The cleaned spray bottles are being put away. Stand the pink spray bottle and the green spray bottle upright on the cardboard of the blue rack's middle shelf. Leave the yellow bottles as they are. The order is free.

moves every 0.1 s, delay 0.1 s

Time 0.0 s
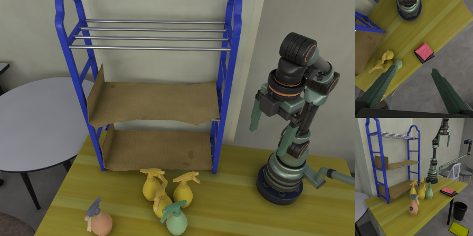C545 R550624355500600500552500415080

hold
R497502500499501501500
R493506500499502502497
R485513501497503503500
R475521502496505505497
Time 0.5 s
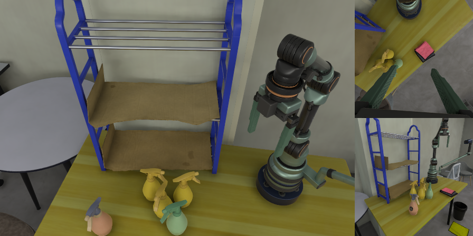C545 R548626355499600499551500414077

R466528502494507507500
R460533502493507509495
R457535503493507511500
R456535504493506511493
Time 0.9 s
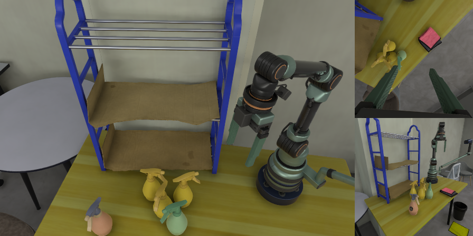C545 R534638356488599491543497410069

R456534505494506511500
R456535505494505511494
R456535505495505512500
R456534505495504512496
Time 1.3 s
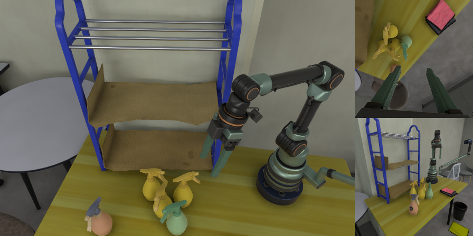C545 R516653357471595485535496407056

R455534505496504512500
R455534505496504512500
R456534505496503512500
R456534505497503512500
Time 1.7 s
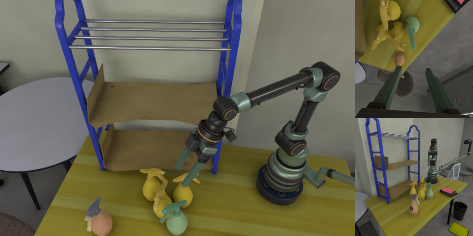C545 R498668359455587481531495405052

R456534506497503513500
R456535506497502513500
R456534505498502513500
R456534505498502512500
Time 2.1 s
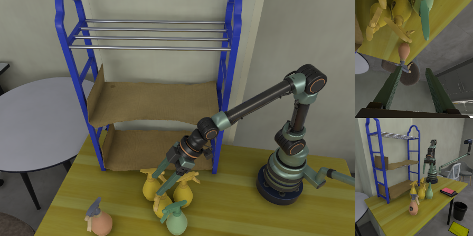C545 R480682361440577479528496404052

R456534505498502512500
R456533505498502513500
R459532505498502513500
R463529504499501512500
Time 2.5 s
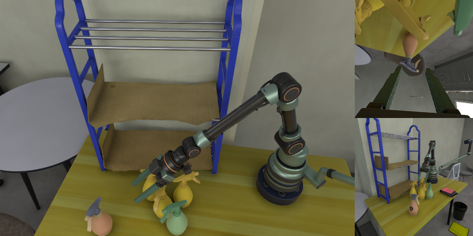C545 R462696363427565479526498403052

R470523503499501509500
R479515502499501506500
R489508501
hold
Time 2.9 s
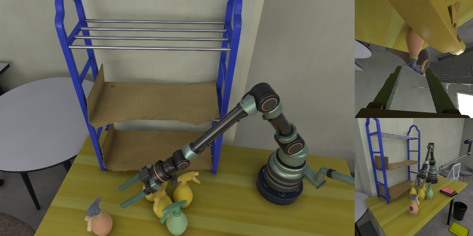C545 R451705364420556479525500403052

hold
R498500500
R494501501501500499500
R487503503502500498500
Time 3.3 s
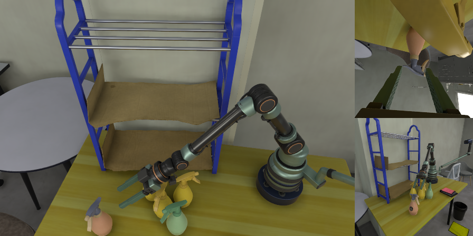C545 R450705364420556479525500403052

R477506505503501496500
R468509505503501495500
R469513501502500497500
R475516496501499500500
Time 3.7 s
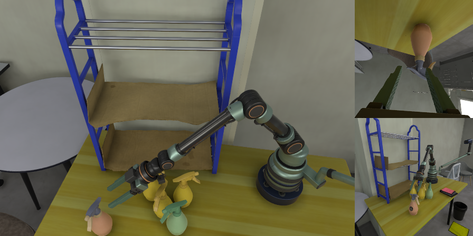C545 R440708366423561482524502403052

R482519490500499504500
R487520486498499508500
R488518485496499511500
R488515486495500513500
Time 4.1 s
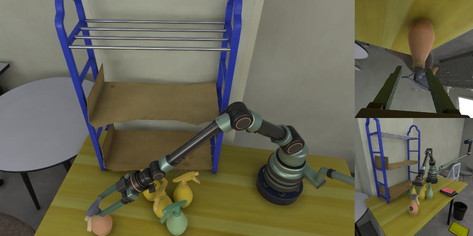C545 R433716362419555480525503403052

R491510490495500511500
R494505495496500508500
R497501498
hold
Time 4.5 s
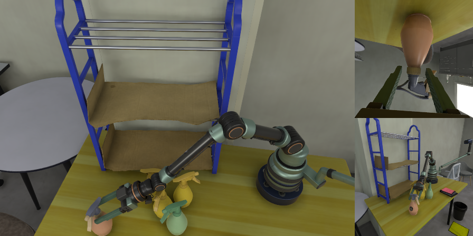C545 R429720358412542477525500403052

hold
R500500500500500500475
hold
hold
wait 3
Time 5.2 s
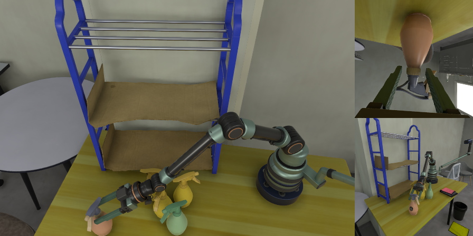C545 R429720358412542477525500403052

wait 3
R500500500500500500496
hold
hold
R499493501
R498485502498501498500
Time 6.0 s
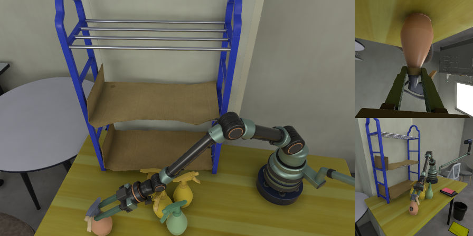C545 R429720358412542477525500403029

R495474505495504496500
R494466507491506494500
R499462509488508493500
R505461510486509492500
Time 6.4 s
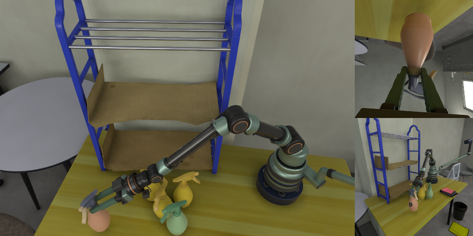C545 R427708360414546479519490402029

R513464510485510492500
R519467509485510493500
R525470507485510494500
R529472507485510494500
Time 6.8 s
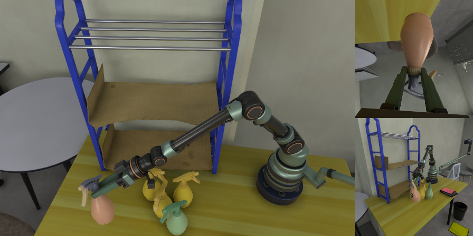C545 R433693364416551481503468405029

R532473507484510494500
R534475507484510494500
R536476506484510495500
R537477506485510495500
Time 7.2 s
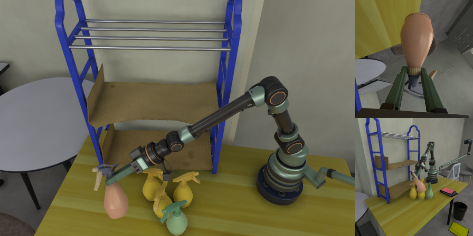C545 R447682367417553481486448416029

R539478506485510494500
R540479507484510494500
R541480507484510495500
R541481507485510495500
